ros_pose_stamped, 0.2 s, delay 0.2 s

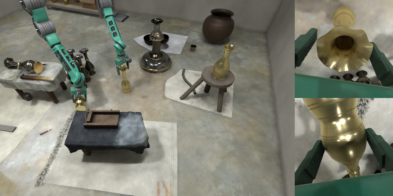R 210 -259 137, -7 -23 -97, -29 -93 24, 82. L 232 173 252, 0 0 -100, 22 -98 0, 101. Base. Camera 1280 -354 1168, -54 40 -74, 61 79 -1
right_pose: {position: {x: 0.2102, y: -0.2594, z: 0.1366}, orientation: {x: 0.981, y: -0.150, z: -0.017, w: 0.121}}
right_gripper: {position: 0.0819}
left_pose: {position: {x: 0.2323, y: 0.1728, z: 0.2520}, orientation: {x: 0.994, y: 0.108, z: 0.000, w: 0.001}}
left_gripper: {position: 0.1007}
base: {forward: 0.0000, left: 0.0000, turn_left: 0.000}

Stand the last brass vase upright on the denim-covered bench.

right_pose: {position: {x: 0.2102, y: -0.2592, z: 0.1375}, orientation: {x: 0.981, y: -0.150, z: -0.018, w: 0.121}}
right_gripper: {position: 0.0725}
left_pose: {position: {x: 0.2320, y: 0.1730, z: 0.2520}, orientation: {x: 0.994, y: 0.108, z: 0.000, w: 0.001}}
left_gripper: {position: 0.0443}
base: {forward: 0.0001, left: 0.0002, turn_left: 0.000}
